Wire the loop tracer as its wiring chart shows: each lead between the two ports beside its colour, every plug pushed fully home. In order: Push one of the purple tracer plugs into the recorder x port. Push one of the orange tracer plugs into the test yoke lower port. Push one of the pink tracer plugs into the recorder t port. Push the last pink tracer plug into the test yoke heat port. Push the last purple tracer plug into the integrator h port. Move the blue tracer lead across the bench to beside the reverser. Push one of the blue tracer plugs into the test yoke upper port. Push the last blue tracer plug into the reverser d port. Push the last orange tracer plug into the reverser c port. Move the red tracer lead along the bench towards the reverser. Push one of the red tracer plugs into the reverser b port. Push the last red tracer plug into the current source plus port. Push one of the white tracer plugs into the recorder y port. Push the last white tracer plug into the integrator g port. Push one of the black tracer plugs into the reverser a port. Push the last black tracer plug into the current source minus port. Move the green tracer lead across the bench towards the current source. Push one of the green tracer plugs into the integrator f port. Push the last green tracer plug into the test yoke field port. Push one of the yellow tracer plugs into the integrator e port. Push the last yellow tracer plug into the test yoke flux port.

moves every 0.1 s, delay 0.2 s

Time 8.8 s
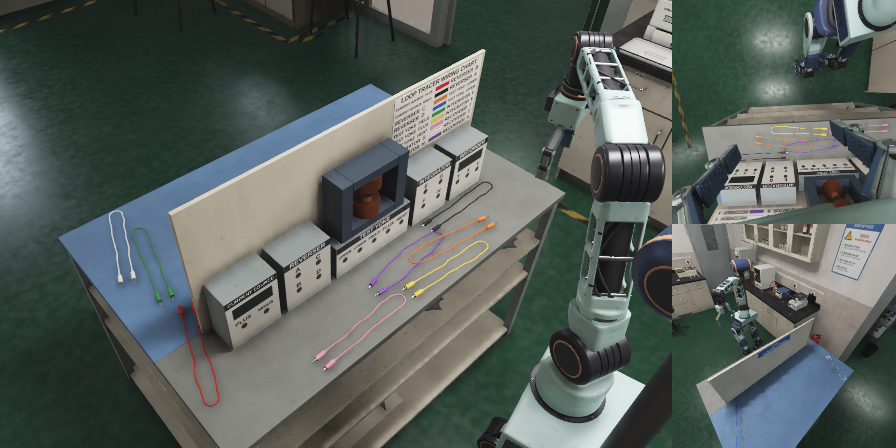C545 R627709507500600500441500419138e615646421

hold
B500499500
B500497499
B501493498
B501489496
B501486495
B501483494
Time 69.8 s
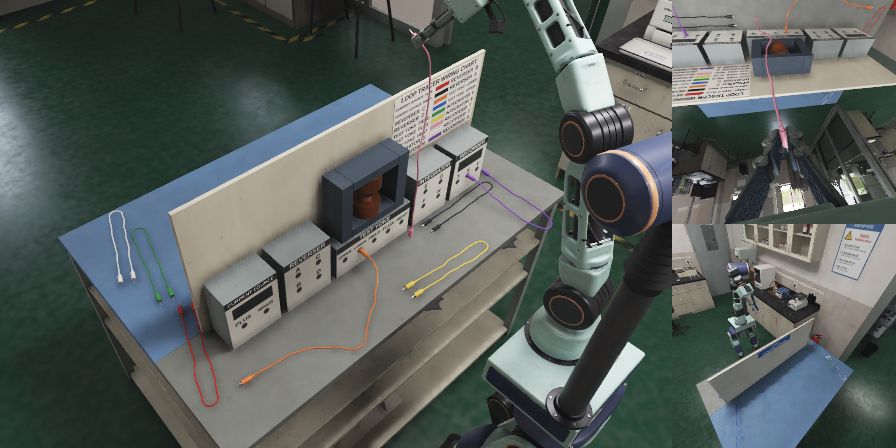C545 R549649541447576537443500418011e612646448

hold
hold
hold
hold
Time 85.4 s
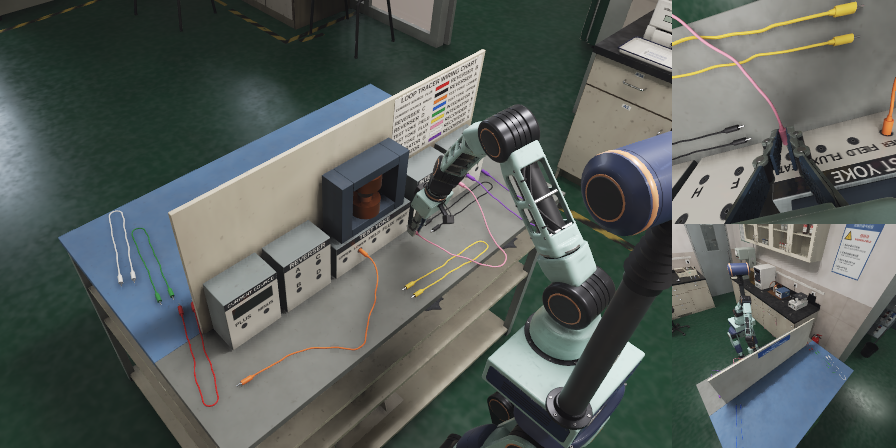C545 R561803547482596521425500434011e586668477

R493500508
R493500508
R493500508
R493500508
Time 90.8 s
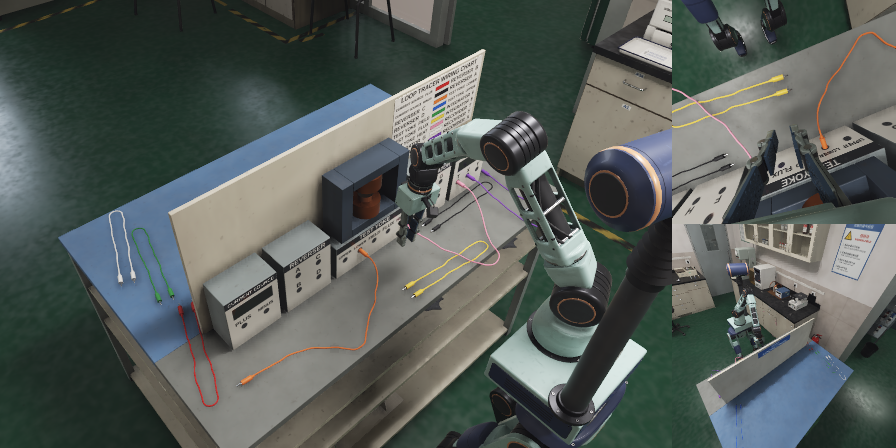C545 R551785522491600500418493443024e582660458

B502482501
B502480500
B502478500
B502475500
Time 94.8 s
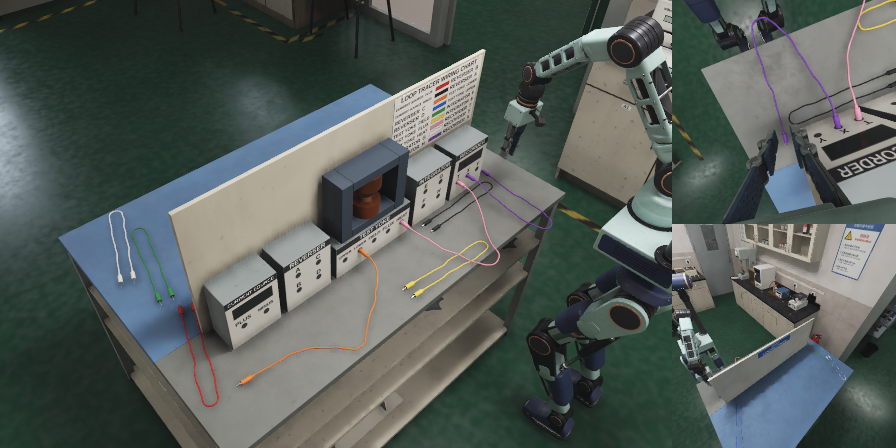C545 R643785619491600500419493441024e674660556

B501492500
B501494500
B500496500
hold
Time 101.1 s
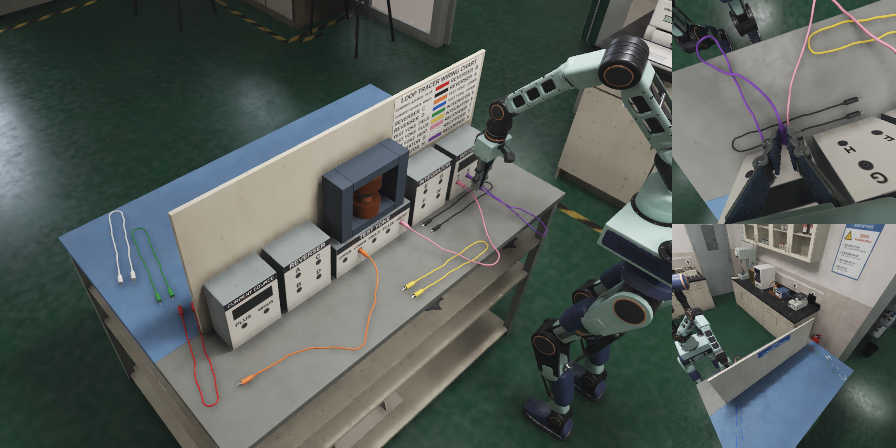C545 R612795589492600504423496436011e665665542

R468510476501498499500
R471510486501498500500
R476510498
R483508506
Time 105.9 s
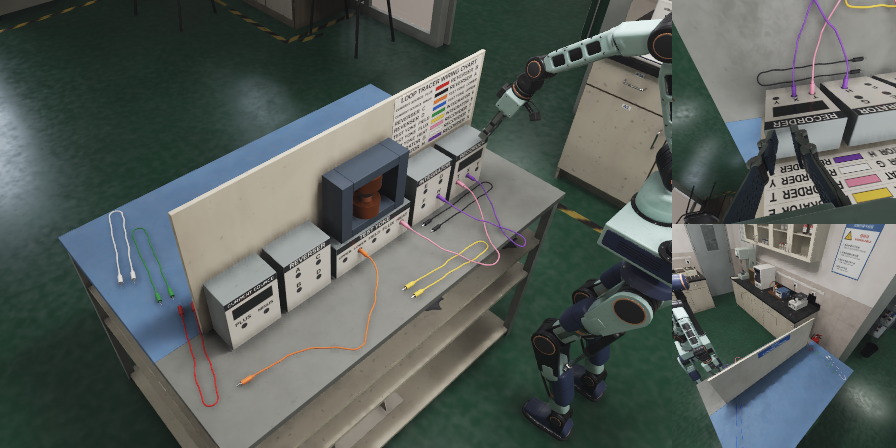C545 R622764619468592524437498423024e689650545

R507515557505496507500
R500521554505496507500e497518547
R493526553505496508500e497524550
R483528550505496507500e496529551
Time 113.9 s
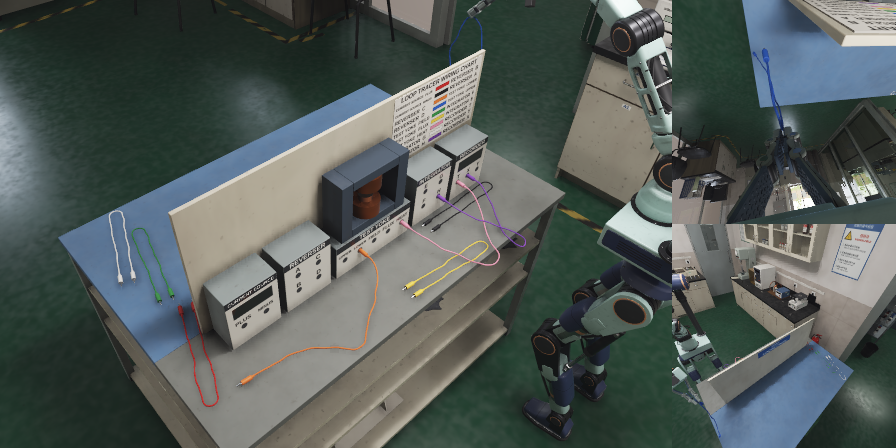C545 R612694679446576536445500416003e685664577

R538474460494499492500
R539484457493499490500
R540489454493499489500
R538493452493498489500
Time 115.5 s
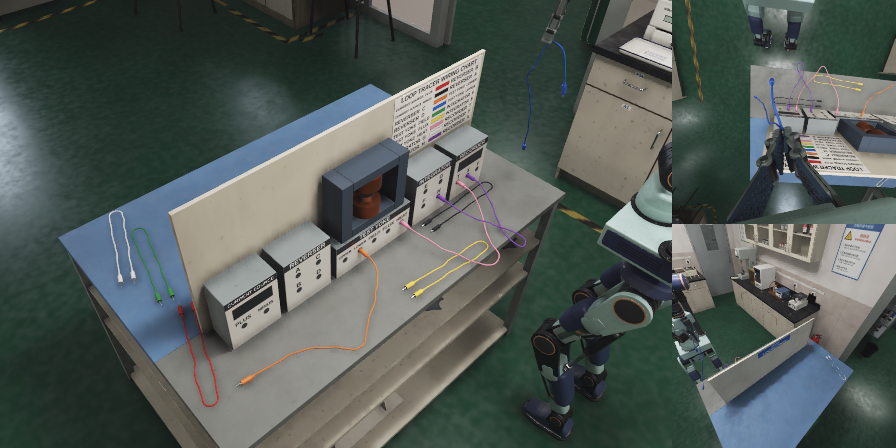C545 R638675595488599507454501411003e710644541

R450500460502500505500
R450501462502500506500e480504492
R451500464502499506500
R452500465502499506500
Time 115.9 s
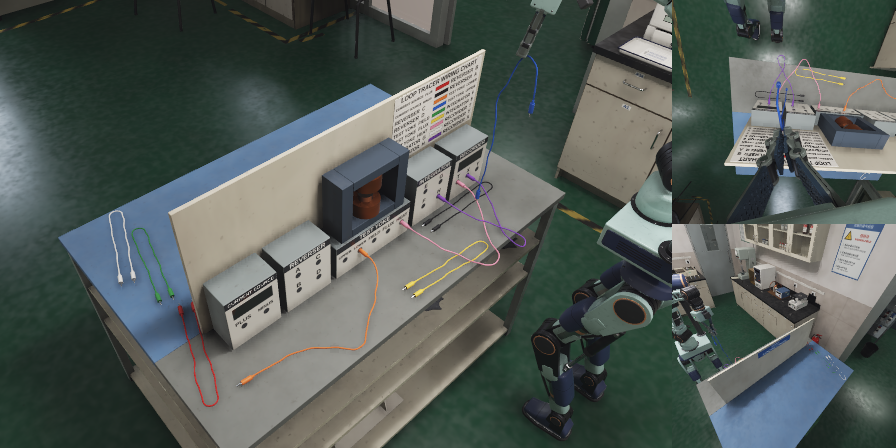C545 R617676577483598510455501411003e703645540

R454500468502500506500
R462500474502500506500
R469500479502500505500
R477500485501500504500
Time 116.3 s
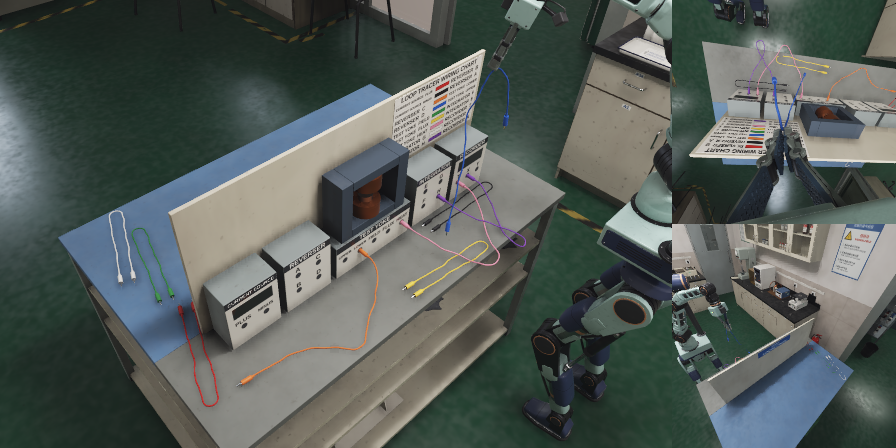C545 R597676563475596513455501411003e692649536

R483500489500500503500
R491500494
hold
hold
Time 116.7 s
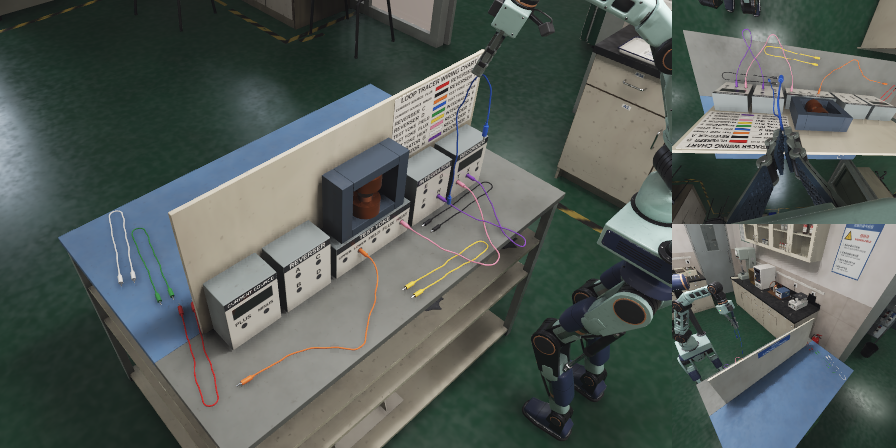C545 R588676557470594515455500411003e685651534

hold
hold
hold
B500502500
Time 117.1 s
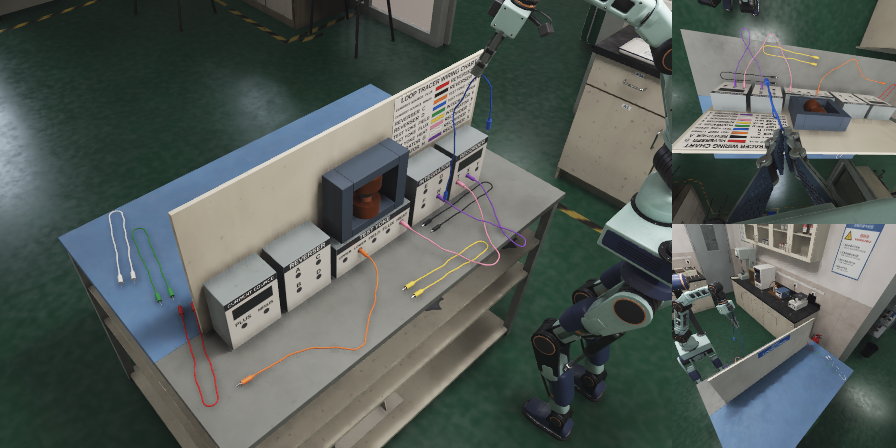C545 R588676557470594514455499411003e685651534

B500505500
B500507500
R500500500501500500500 B499509500
B499511500
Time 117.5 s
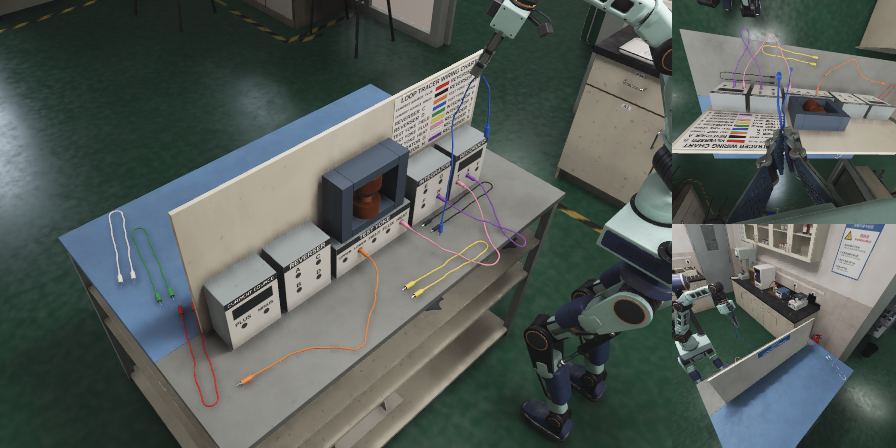C545 R587676556470594514455499411003e684651534

B499513500
B500515500
B500517501
B499518501
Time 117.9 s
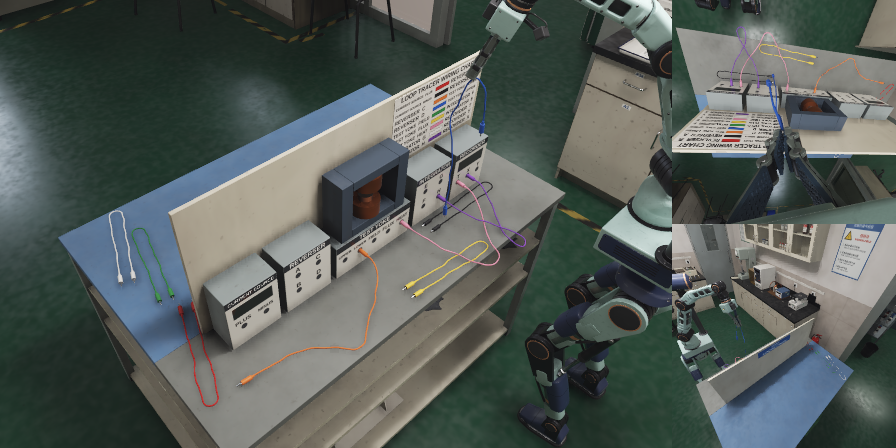C545 R583676552470594515455500411003e682651530

B499520500
R500500499 B499522500
B499524500
B498526500
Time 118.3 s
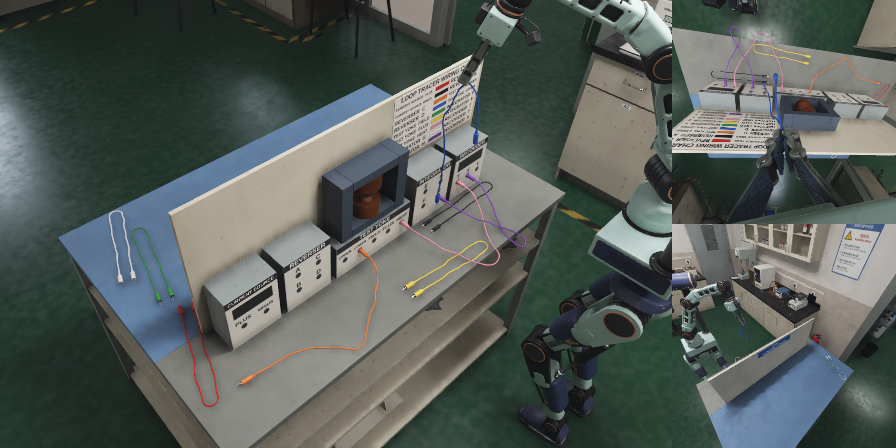C545 R578676547470594515455500411003e676651525

B498528501
B499529501
B499530500
B499532500
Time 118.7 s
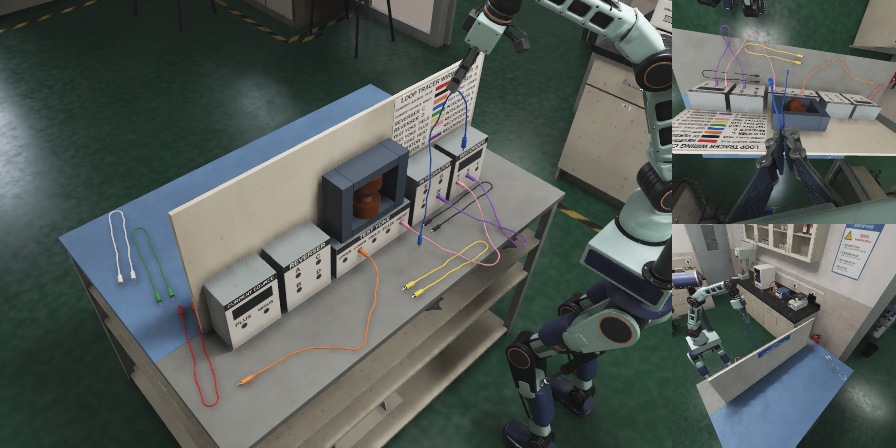C545 R569676538470594515456500410003e668651516

B498533501
B498534501
B498535500
B498537500
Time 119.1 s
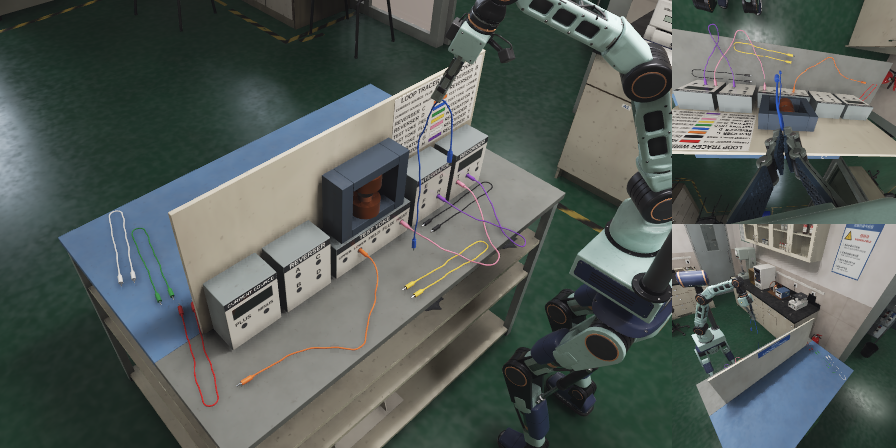C545 R559676528470594515456500410003e658651507

B498537501
B498538501
B499538500
B499539500
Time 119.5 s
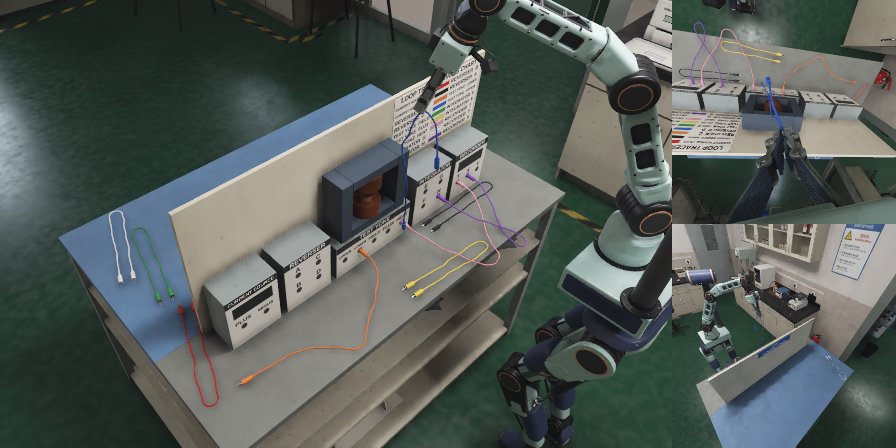C545 R548676516470594515456500410003e647651495

B498540501
B498540501
B498540501
B498541500
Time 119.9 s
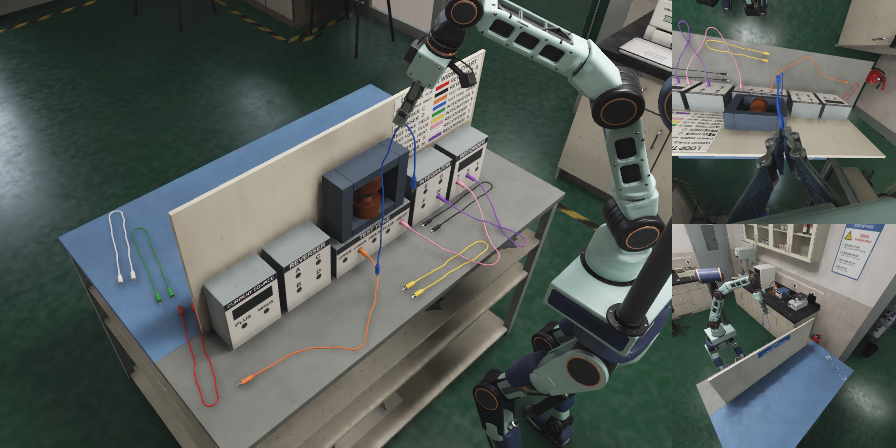C545 R536676504470594515456500410003e635651483

B498541500
B498541501
B498541501
B498541501
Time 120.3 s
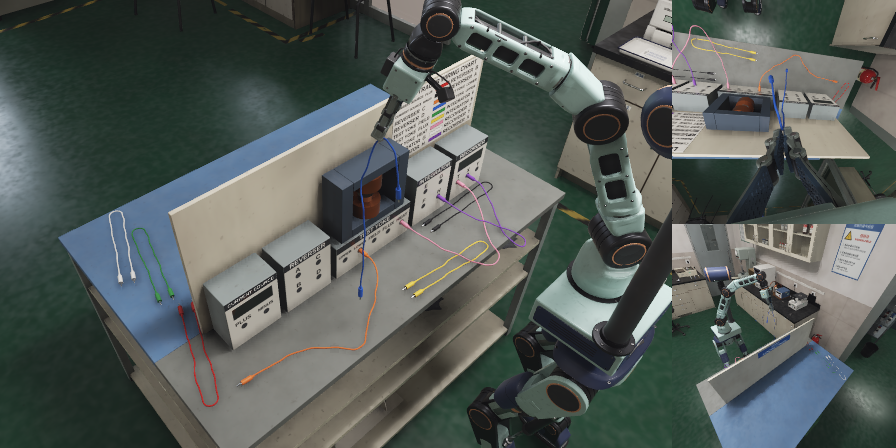C545 R523676491470594515456500410003e623651471

B498540500
B498539500
B498539500
B498538501
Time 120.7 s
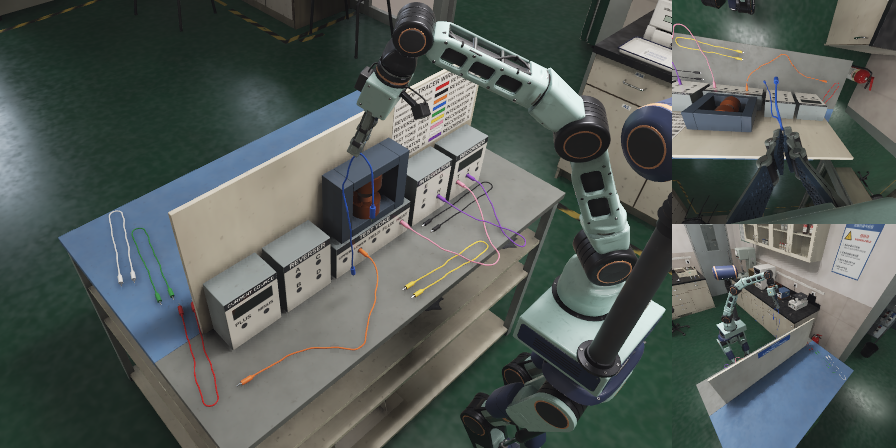C545 R511676478470594515456500410003e610651458

B498536501
B498536501
B498536500
B499534500
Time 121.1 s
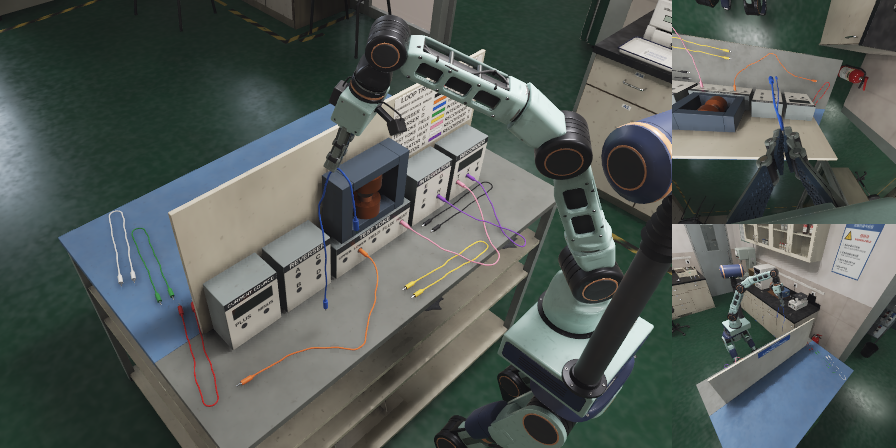C545 R500676466470594515456500410003e599651446

B499532501
B499531501
B498530500
B498529500
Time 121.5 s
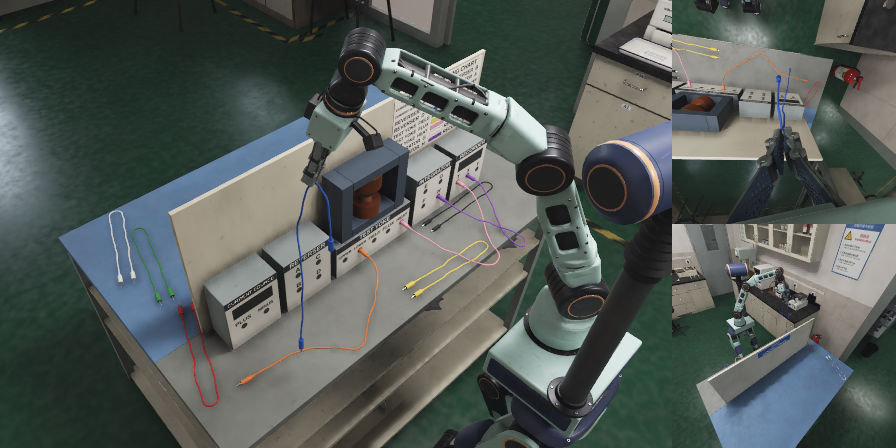C545 R489676455470594515457500410003e588651435

B499527501
B499526501
B499524500
B499523500
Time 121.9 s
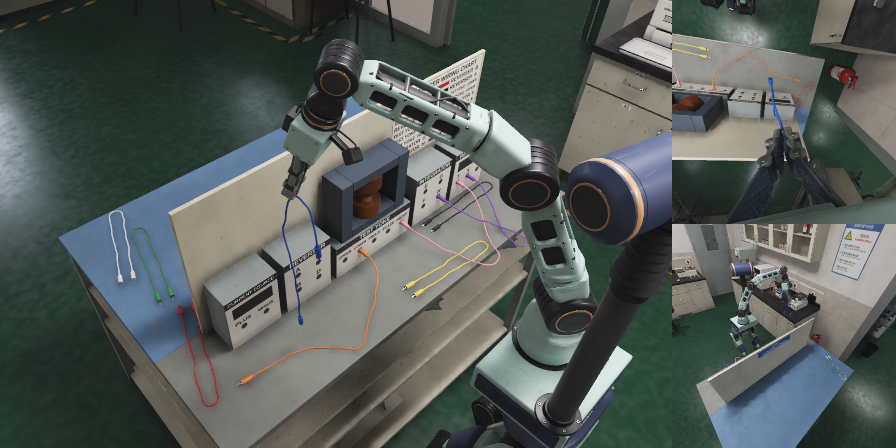C545 R480676446470594515457500410003e579651426

B499521500
B499519500
B499516500
B499514501
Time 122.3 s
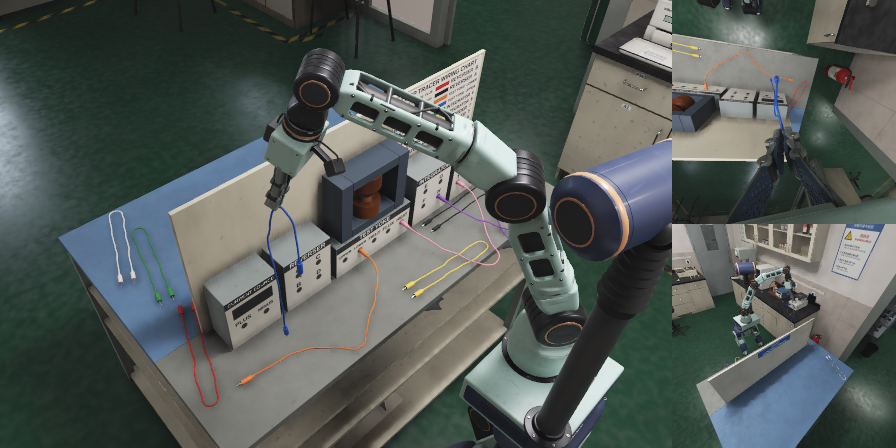C545 R474676439470594515457500410003e572651419

B499513500
B500511500
B500509500
B500507500
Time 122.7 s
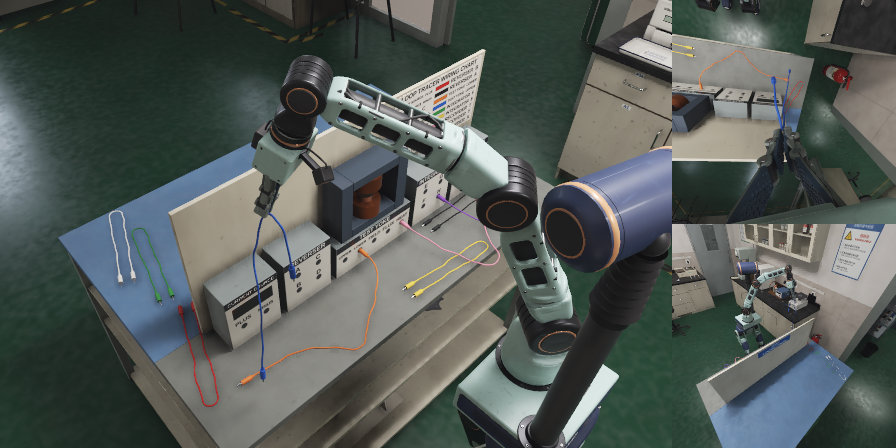C545 R470676435470594515457500410003e568651414

B499504500
B500502500
hold
hold
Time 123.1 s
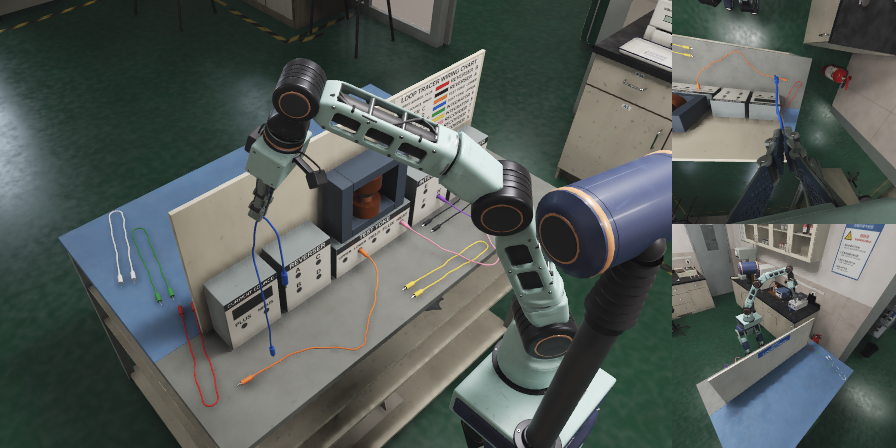C545 R468676433470594515457500410003e566651412

hold
hold
hold
hold
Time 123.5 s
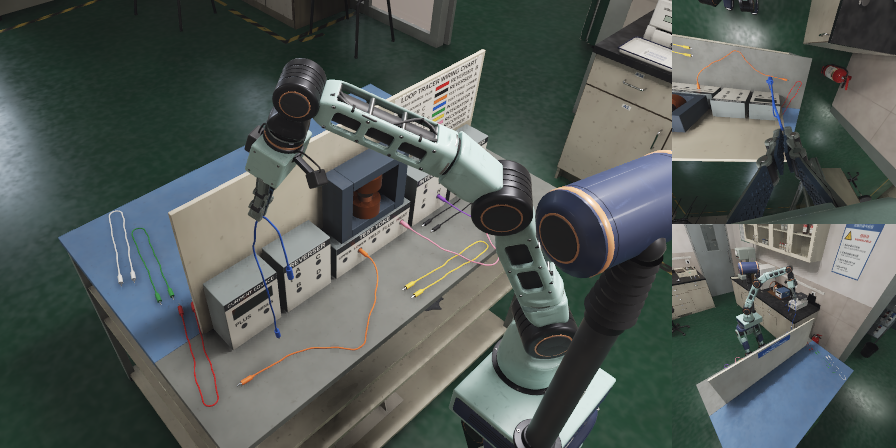C545 R468676433470594515457500410003e566651412

hold
hold
hold
hold
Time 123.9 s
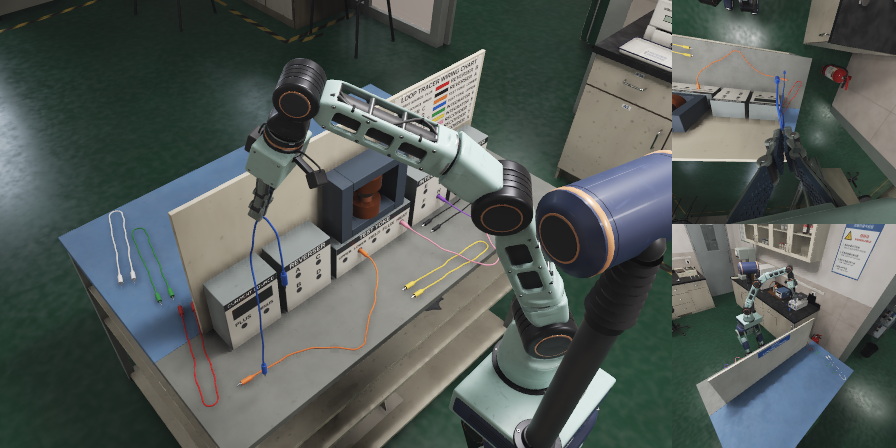C545 R468676433470594515457500410003e566651412

hold
hold
hold
hold
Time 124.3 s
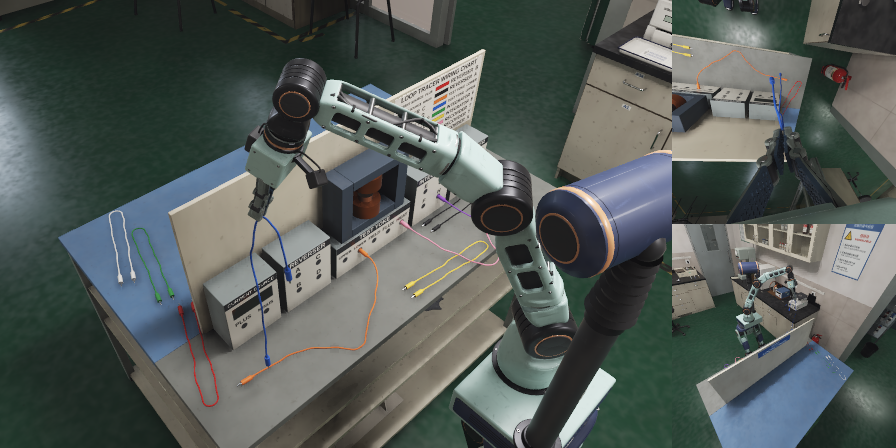C545 R468676433470594515457500410003e566651412

hold
hold
hold
hold
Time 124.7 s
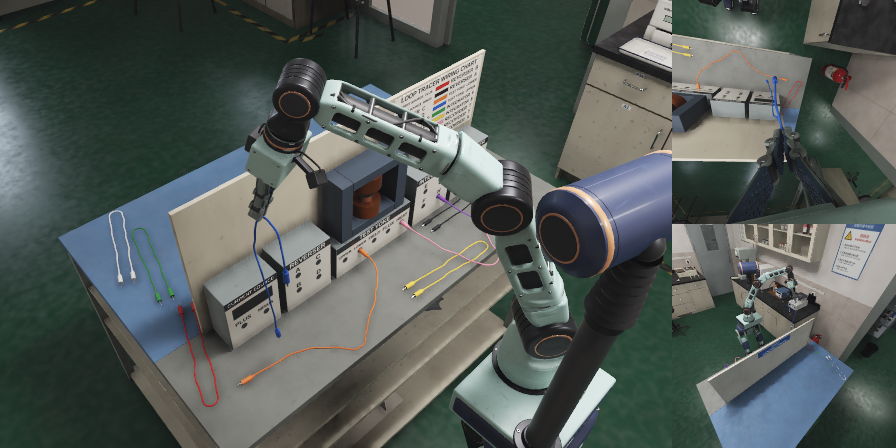C545 R468676433470594515457500410003e566651412

hold
hold
hold
hold
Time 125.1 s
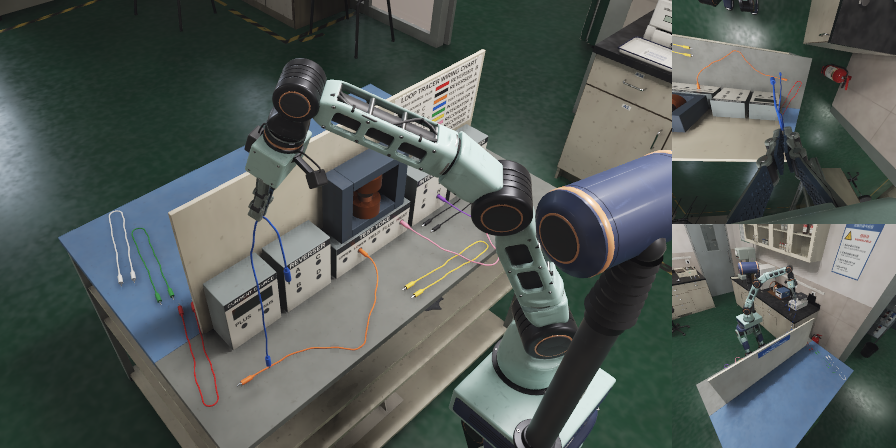C545 R468676433470594515457500410003e566651412

hold
hold
hold
hold
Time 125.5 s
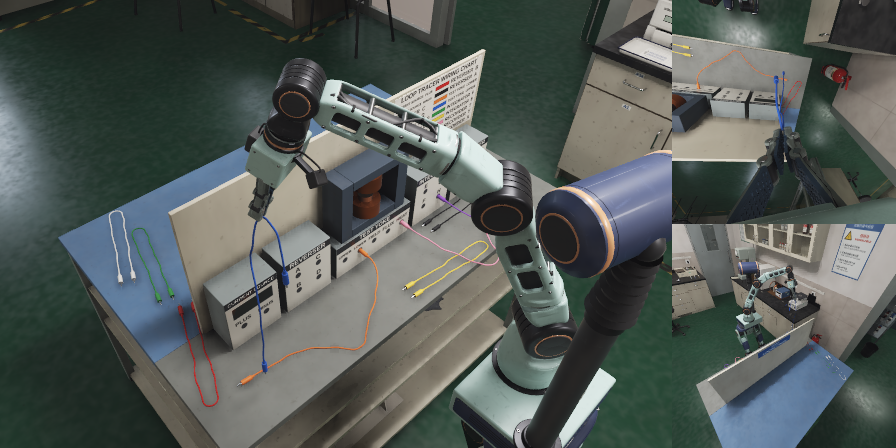C545 R468676433470594515457500410003e566651412

hold
hold
hold
hold
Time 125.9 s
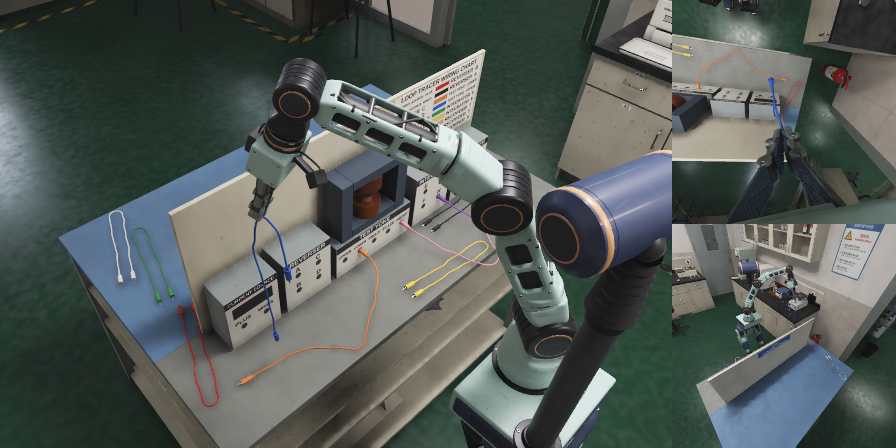C545 R468676433470594515457500410003e566651412

hold
hold
hold
hold
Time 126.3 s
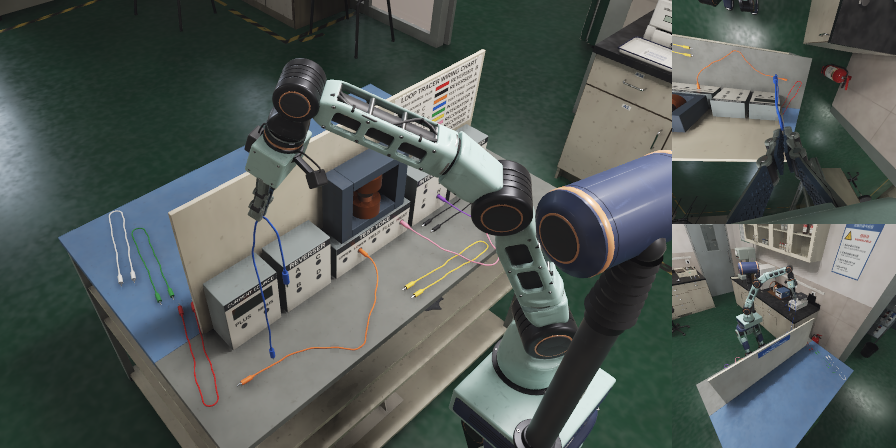C545 R468676433470594515457500410003e566651412

hold
R500511501500501500500
R499523503500502500500
R500535507500504500500
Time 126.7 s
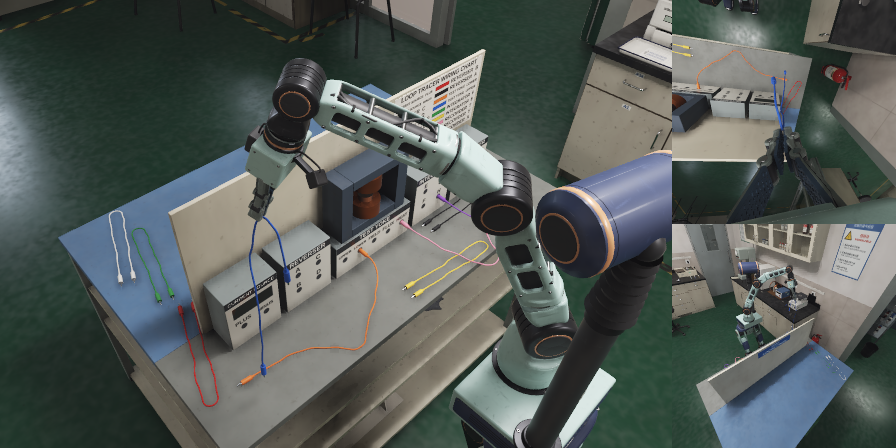C545 R468676433470594515457500410003e566651412

R501542510499505500500
R503546514499505500500
R506549517500506499500
R508547519500507499500
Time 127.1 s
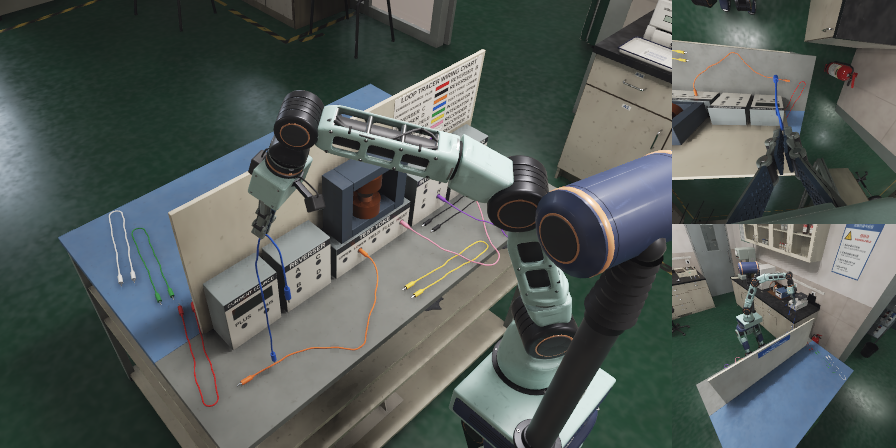C545 R468692436471594516451500413003e571649412

R510548522500507499500
R511545523499506500500
R512545524499506500500
R514545525500507499500
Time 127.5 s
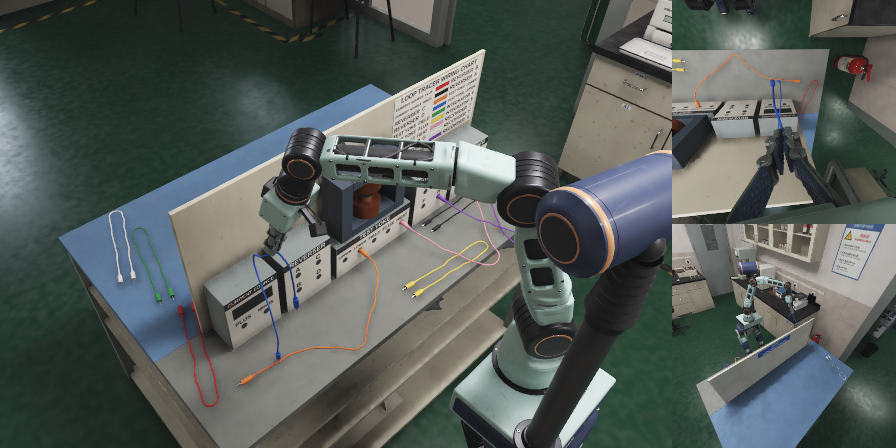C545 R471713445474595518443500418003e575648413

R515545525500507499500
R516543525500507500500
R517543526499507500500
R517542526499507499500
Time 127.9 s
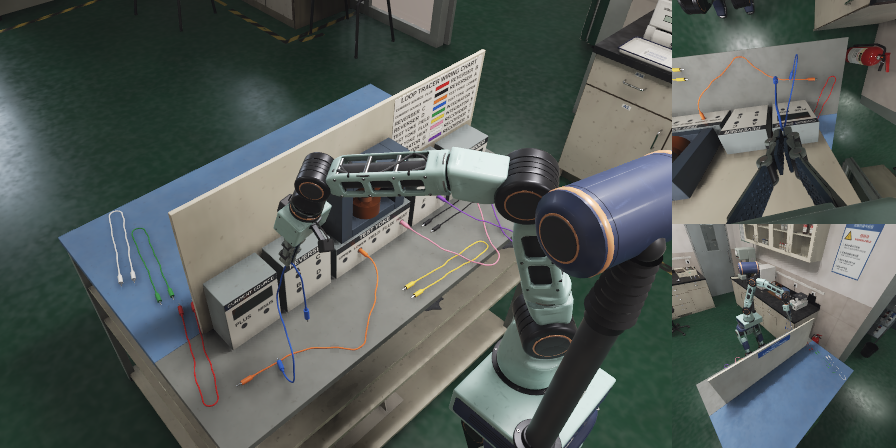C545 R477733456476595520435500424003e575647415

R518543527500507499500
R518541526500507499500
R519542525500507500500
R518542525500507500500
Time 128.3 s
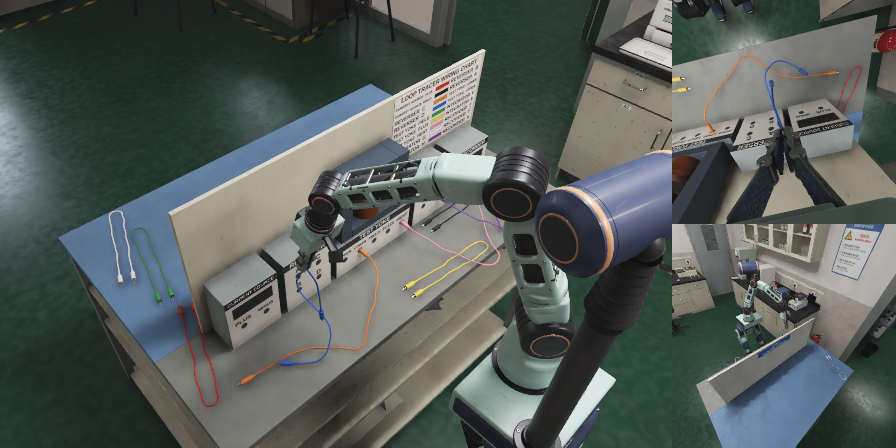C545 R485752468479595522427500431003e572649417

R519542525499507500500e481509508
R518541525499506499500e480511510
R518542525500506499500
R519544526500506500500
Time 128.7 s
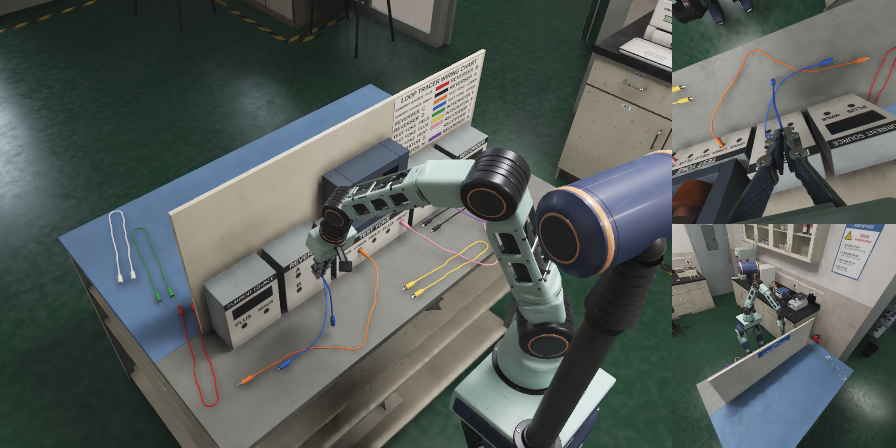C545 R493771479482596523420499439003e565652421

R518543525500506500500
R518543525500506500500
R518544524500506500500
R516541521500505500500
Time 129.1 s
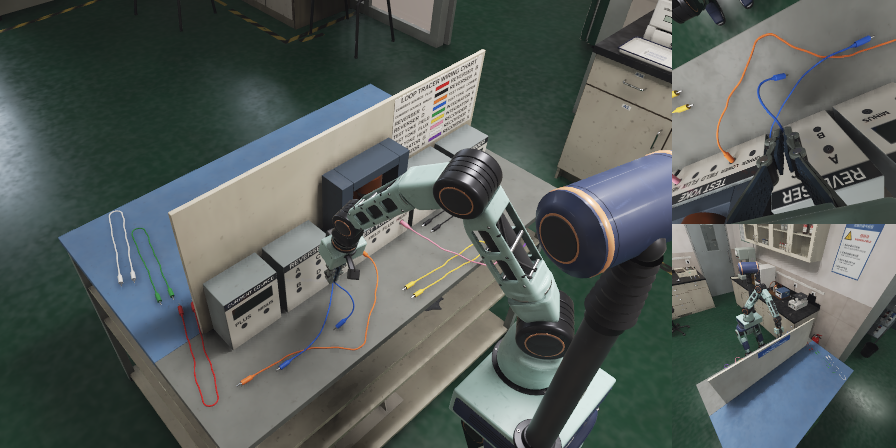C545 R501789490485596524415500447003e556658429

R514538519499505500500
R512534516500504500500
R510527512500503500500
R508519508500503500500
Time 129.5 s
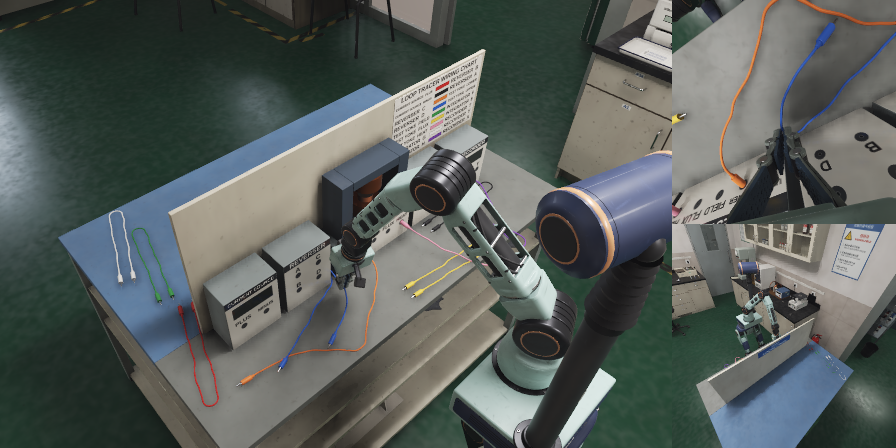C545 R508807499488596524411500454003e549667440

R505513506
R502507503
hold
hold
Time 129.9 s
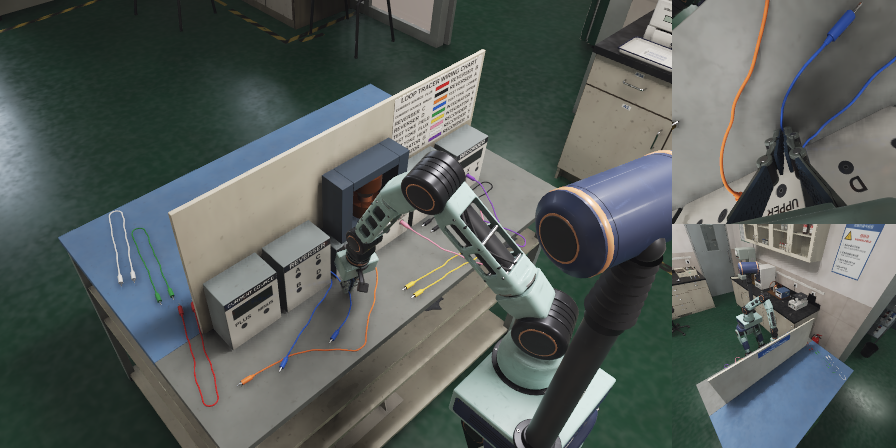C545 R511815502488596525410500457003e546673447

hold
hold
hold
hold
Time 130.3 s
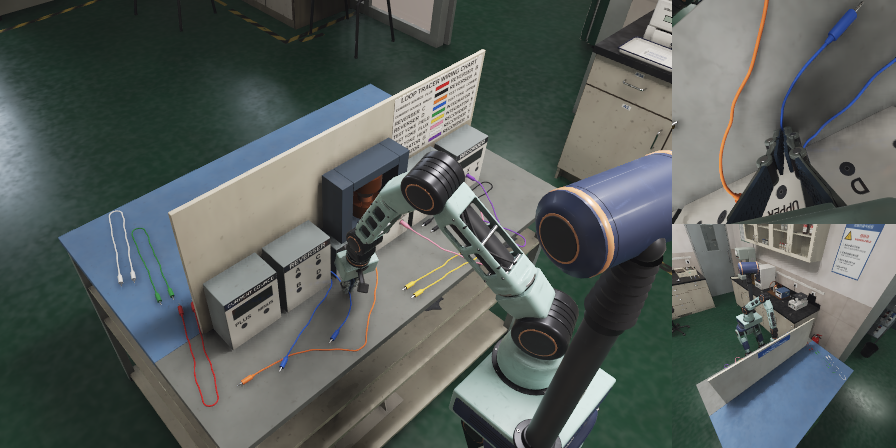C545 R511815502488596525410500457003e546673447

hold
hold
hold
hold
